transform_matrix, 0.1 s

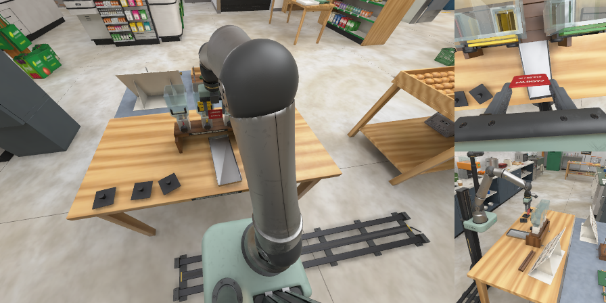R 546 104 316, 5 0 -100, -2 -100 0, 63. Base. Camera 6 138 740, 59 -10 -80, -16 -99 0
matrix: 0.998 -0.022 0.055 0.546 -0.022 -1.000 -0.004 0.104 0.055 0.003 -0.998 0.316; gripper: 0.063
base: 0.000 0.000 0.000

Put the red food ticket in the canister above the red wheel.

matrix: 0.998 -0.014 0.059 0.554 -0.014 -1.000 0.001 0.155 0.059 -0.002 -0.998 0.334; gripper: 0.053
